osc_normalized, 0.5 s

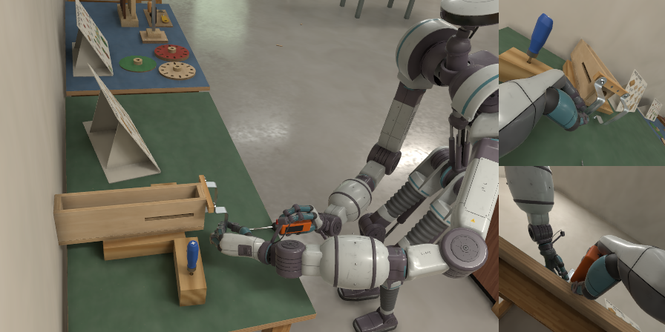R 638 169 820, 98 20 -4, 0 16 99, 35, tips 28 33 154, 29 90 155, 5 86 154. L 863 224 891, 10 -93 -35, -99 -12 5, 2, tips 21 -40 153, 28 -62 154, 6 -64 153. Base. Camera 1146 1197 1888, -26 -76 -60, -97 23 13

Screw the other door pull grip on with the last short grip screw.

[0.005, 0.005, 0.108, -0.015, 0.000, 0.000, 0.66, 0.000, 0.000, 0.000, 0.000, 0.000, 0.000, 0.000, 0.000, 0.000, 0.000, 0.000, 0.000, 0.000, 0.000, 0.000, 1.00, 0.000, 0.000, 0.000, 0.003, -0.008, 0.001, 0.000, 0.000, 0.000, 0.000, 0.000, 0.000]
